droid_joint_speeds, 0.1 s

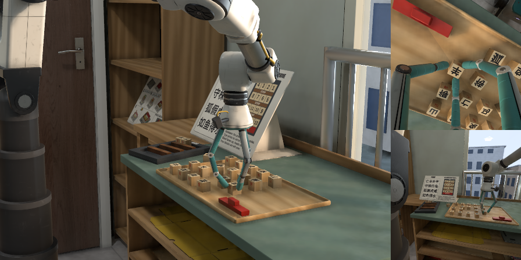R joints 84 63 -115 98 -99 60 135, 443 -326 811, 0 0 -100, 13 99 0, 31, tips 0 -22 199, 18 11 200, -19 11 200. Torso joints 434. Base. Camera -399 -1488 1267, 52 83 -22, 85 -53 0

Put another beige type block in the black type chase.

[0.00, 0.00, 0.00, 0.00, 0.00, 0.00, 0.00, 0.86, 0.000, 0.011, 0.005, 0.000, 0.000, 0.000, -0.013, 0.012, 0.001, 0.000, 0.000, 0.000, 0.00]
